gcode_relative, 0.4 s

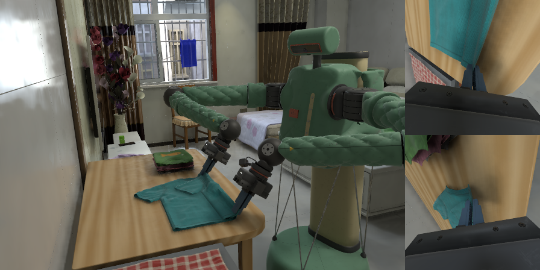R 660 -56 29, 56 -15 -82, -79 21 -58, 5. L 751 281 29, 55 -15 -82, -79 21 -57, 4. Camera 1297 999 493, -50 -83 -24, -85 53 -5

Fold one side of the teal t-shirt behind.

T1 G91 G1 X-1.4 Y0.4 Z0.2 A0.0 B0.0 C0.0 S23.6
T2 G91 G1 X-1.8 Y0.0 Z0.8 A0.0 B0.0 C0.0 S23.9
